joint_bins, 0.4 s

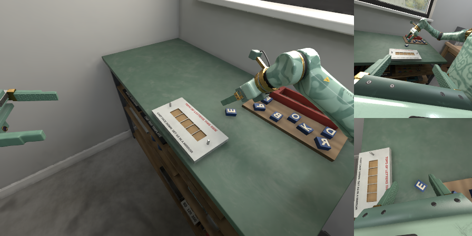R joints 66 45 -46 101 -139 88 -22, 607 -206 92, 47 38 -79, 63 -78 0, 80. L joints 0 59 28 122 -71 79 -75, 399 274 214, 29 -93 -21, -95 -30 -2, 110. Torso joints 277. Base. Camera 172 -1 433, 70 0 -72, -1 -100 0

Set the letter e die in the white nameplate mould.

131 124 119 144 77 147 198 185 128 128 128 128 128 128 128 255 128 128 128 128
